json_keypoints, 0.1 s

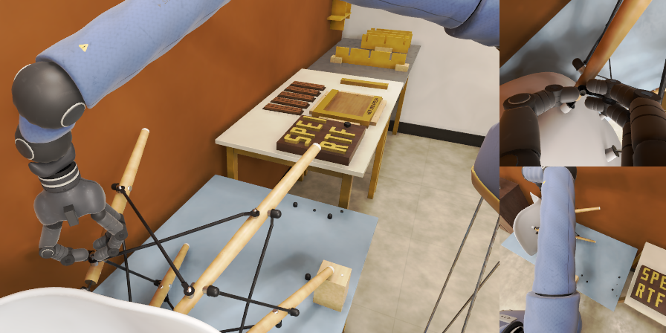R 953 -46 357, -5 -8 -100, -94 -33 7, 9, tips 0 -17 159, 15 14 160, -15 14 160. Base. Camera 686 528 889, -5 -86 -51, -100 6 0
{"arm": {"points": [959.2, -36.6, 476.7, 966.8, -41.2, 356.2, 940.0, -50.6, 358.2], "thumb": [0.0, -16.7, 158.6], "index": [15.2, 14.5, 160.3], "middle": [-15.2, 14.2, 160.1]}, "base": [0.0, 0.0, 0.000]}

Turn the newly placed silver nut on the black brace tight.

{"arm": {"points": [954.7, -34.4, 476.0, 964.9, -36.5, 355.6, 945.8, -57.6, 357.8], "thumb": [0.0, -17.2, 159.4], "index": [15.2, 14.4, 160.4], "middle": [-15.2, 14.3, 159.5]}}
